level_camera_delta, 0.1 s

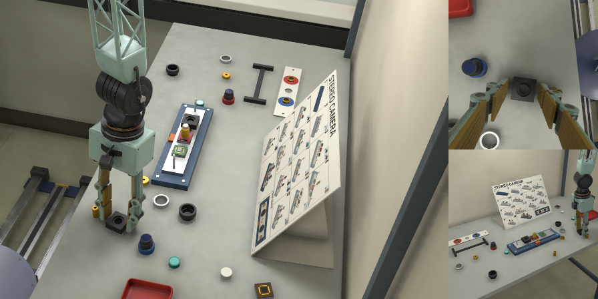R -171 1018 880, -6 99 -13, -90 0 44, 60. Base. Camera 1851, 5 67 74, 100 -8 0

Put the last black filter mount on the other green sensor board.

R500500500500500500460 B500500500
